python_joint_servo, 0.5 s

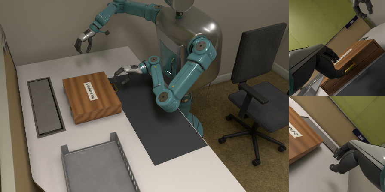R joints 96 64 -82 117 -129 62 -125, 586 -267 168, 17 2 -98, 98 10 17, 26, tips 15 26 124, 21 68 125, 4 67 125. L joints 64 20 -93 130 -25 -104 82, 463 10 102, 60 -6 -80, -79 8 -60, 40, tips 15 -19 124, 21 -74 125, 4 -74 125. Torso joints 198. Base. Camera 857 1064 955, -36 -67 -65, -90 43 5
right.servo_j([1.676, 1.115, -1.430, 2.036, -2.254, 1.084, -2.180])
right.gripper.move(0.026)
right.move_thumb(0.015, 0.026, 0.124)
right.move_index(0.021, 0.068, 0.125)
right.move_middle(0.004, 0.067, 0.125)
left.servo_j([1.114, 0.345, -1.619, 2.278, -0.440, -1.822, 1.431])
left.gripper.move(0.040)
left.move_thumb(0.015, -0.019, 0.124)
left.move_index(0.021, -0.074, 0.125)
left.move_middle(0.004, -0.074, 0.125)
torso.move(0.198)
base.move(0.000, 0.000, 0.000)

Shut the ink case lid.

right.gripper.move(0.027)
right.move_middle(0.004, 0.068, 0.125)
left.servo_j([1.151, 0.342, -1.450, 2.350, -0.191, -1.876, 1.334])
